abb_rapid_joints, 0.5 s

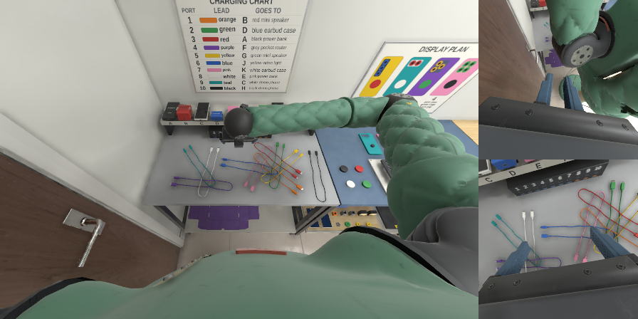R joints 69 41 -87 135 43 -98 98, 588 -85 1029, 46 -7 -88, -14 -99 0, 110. L joints 160 3 24 141 8 100 -17, -60 353 1476, 64 -26 -73, -49 -86 -13, 20. Torso joints 800. Base. Head -9 54. Camera 130 -13 1549, 57 -9 -82, -16 -99 0
T_ROB_R: MoveAbsJ [69.4,41.2,-87.1,134.9,43.5,-97.9,98.2], vmax, fine, tool0;
T_ROB_R: g_MoveTo 110.0;
T_ROB_L: MoveAbsJ [160.4,2.7,24.2,140.8,7.8,100.3,-16.5], vmax, fine, tool0;
T_ROB_L: g_MoveTo 20.2;
Set_torso [800.0];
Set_base [0.0,0.0,0.0];
Set_head [-9.4,54.3];

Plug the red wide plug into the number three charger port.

T_ROB_R: MoveAbsJ [69.4,52.8,-90.3,137.7,42.3,-79.3,73.5], vmax, fine, tool0;
T_ROB_R: g_MoveTo 64.9;
T_ROB_L: MoveAbsJ [160.5,2.7,24.2,140.7,7.8,100.3,-16.5], vmax, fine, tool0;
